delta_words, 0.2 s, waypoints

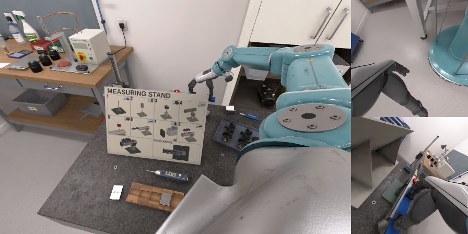R 124 465 623, 0 100 -1, -96 0 29, 79, tips 15 -3 125, 21 91 125, 4 92 125. L -198 894 -341, 35 88 -32, 66 -47 -59, 96, tips 15 12 123, 21 -106 124, 4 -106 125. Base. Head -48 45. Camera 1476, 0 71 71, 100 0 0

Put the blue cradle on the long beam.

R left 23 away 7 tipaway 0 close 15t500513501i500492501m500497500 E499501
